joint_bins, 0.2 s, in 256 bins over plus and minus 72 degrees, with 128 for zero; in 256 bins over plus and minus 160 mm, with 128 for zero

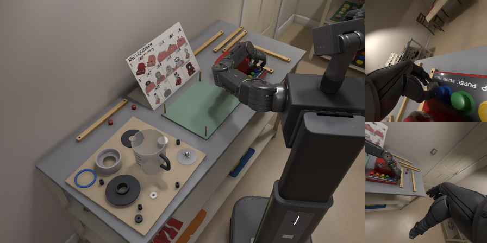R joints 146 52 -109 114 107 -72 41, 448 -155 1286, 0 0 -100, 94 35 0, 81, tips 13 -10 103, 18 89 104, 3 90 105, -11 90 102, -24 88 86. L joints 65 33 -72 61 99 -44 -59, 663 146 908, 25 -4 -97, -38 92 -14, 19, tips 12 -23 105, 21 -54 105, 6 -54 106, -8 -36 47, -18 -35 43. Torso joints 763. Base. Camera -821 391 2051, 67 9 -74, 11 -99 -1

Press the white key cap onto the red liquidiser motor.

128 128 128 128 128 128 128 255 128 128 128 128 128 128 128 128 128 128 128 128 128 128 128 128 128 128 128 128 128 128 83 128 130 128 128 125 128 128 123 127 128 129 131 128 128 128 128 128 128 128
